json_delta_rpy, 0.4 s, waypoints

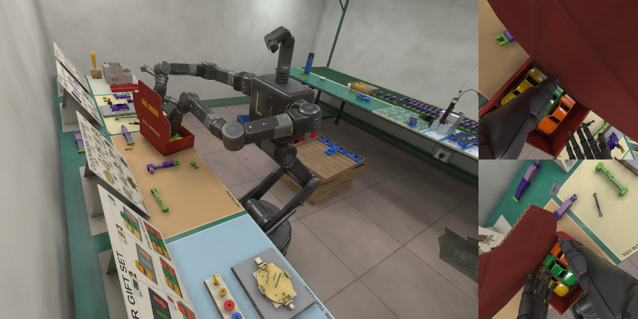R 496 -356 178, 7 90 -42, 36 -42 -83, 32, tips 55 104 74, 26 144 97, 1 159 95, -23 138 105, -40 120 89. L 499 -308 140, 25 -92 -31, -29 -37 88, 27, tips 54 -104 75, 27 -144 97, 5 -148 109, -17 -141 101, -40 -123 85. Base. Camera 847 877 720, -50 -68 -54, -84 52 12

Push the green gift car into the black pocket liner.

{"right": {"position": {"x": -4.4, "y": -11.9, "z": -32.3}, "rotation": {"roll": -0.7, "pitch": 0.1, "yaw": 0.6}, "grip": 0.18, "middle": {"middle_x": 4.9, "middle_y": -30.9, "middle_z": 27.9}, "ring": {"ring_x": 0.3, "ring_y": 22.0, "ring_z": -33.8}, "little": {"little_x": -0.5, "little_y": 2.9, "little_z": -3.8}}, "left": {"position": {"x": 1.8, "y": 0.4, "z": -4.3}, "rotation": {"roll": -0.2, "pitch": 0.0, "yaw": -0.1}, "grip": 0.30, "thumb": {"thumb_x": 1.7, "thumb_y": -0.5, "thumb_z": -0.8}, "index": {"index_x": -0.2, "index_y": 0.6, "index_z": 0.5}, "middle": {"middle_x": -0.6, "middle_y": -5.7, "middle_z": -8.7}, "ring": {"ring_x": -0.7, "ring_y": -6.0, "ring_z": -5.6}, "little": {"little_x": 0.7, "little_y": -0.4, "little_z": -0.2}}, "base": {"forward": 0.1, "left": 0.0, "turn_left": 0.0}}
